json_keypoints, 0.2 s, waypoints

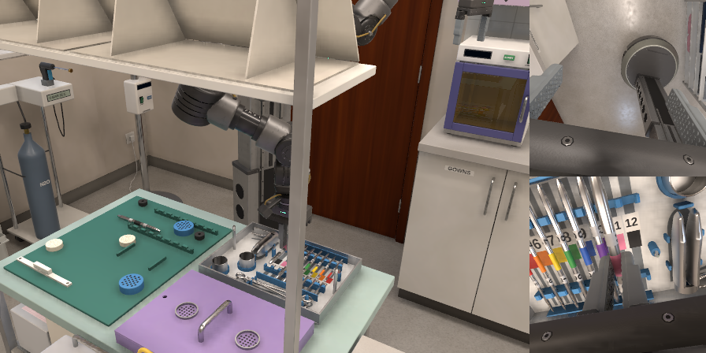R 484 -326 68, 0 -1 -100, -91 -42 0, 10. L 401 413 509, 0 0 -100, 0 -100 0, 110. Base. Camera 1314 -957 760, -75 50 -43, 56 83 1
{"right": {"points": [484.4, -324.7, 187.9, 497.7, -319.4, 67.9, 470.7, -331.8, 68.0]}, "left": {"points": [401.1, 413.0, 629.1, 401.1, 347.9, 509.2, 400.9, 477.9, 509.1]}, "base": [0.0, 0.0, 0.000]}

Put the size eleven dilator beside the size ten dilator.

{"right": {"points": [482.9, -325.8, 173.8, 492.4, -322.4, 53.8, 474.2, -330.8, 53.8]}, "left": {"points": [399.6, 411.6, 630.0, 399.7, 346.6, 510.0, 399.5, 476.6, 509.9]}, "base": [0.1, -0.1, 0.000]}
